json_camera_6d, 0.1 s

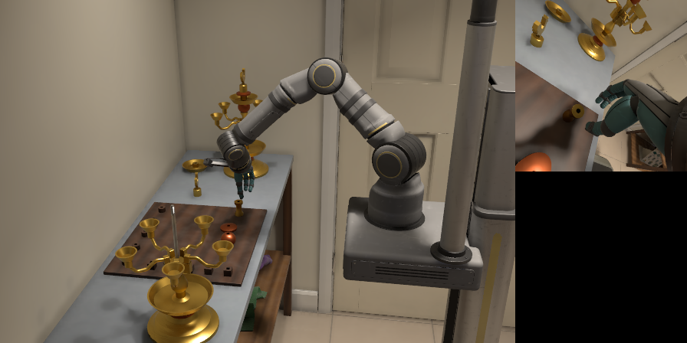R -38 59 1722, 2 91 42, 37 -40 84, 37, tips 12 15 104, 20 64 105, 6 64 105. Base. Camera 857, -2 -91 -42
{"arm": {"position": [-0.038, 0.059, 1.722], "rotation": [-0.928, -0.136, 0.346, 0.371, -0.395, 0.840], "gripper": 0.037, "thumb": [0.012, 0.015, 0.104], "index": [0.020, 0.064, 0.105], "middle": [0.006, 0.064, 0.105]}, "base": [0.000, 0.000, 0.000]}

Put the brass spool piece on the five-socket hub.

{"arm": {"position": [-0.051, 0.074, 1.733], "rotation": [-0.928, -0.136, 0.347, 0.371, -0.395, 0.840], "gripper": 0.037, "thumb": [0.012, 0.014, 0.104], "index": [0.020, 0.064, 0.105], "middle": [0.006, 0.065, 0.105]}, "base": [0.000, 0.000, 0.000]}
